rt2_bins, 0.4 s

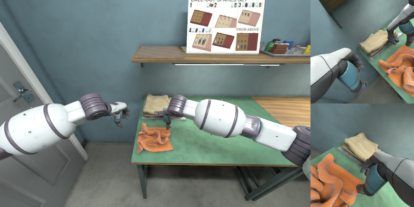R 749 -77 842, -4 0 -100, 100 5 -4, 45, tips 21 26 153, 30 91 155, 6 91 155. L 709 187 909, 10 -3 -99, -97 24 -11, 44, tips 21 -26 153, 30 -90 154, 6 -90 155. Base. Head 0 37. Camera 223 0 1402, 80 0 -60, 0 -100 0

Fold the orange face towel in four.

0 129 128 107 128 128 128 160 128 128 128 128 128 128 128 128 128 128 128 128 128 128 128 160 128 128 128 128 128 128 128 128 128 128 128 128 128 128
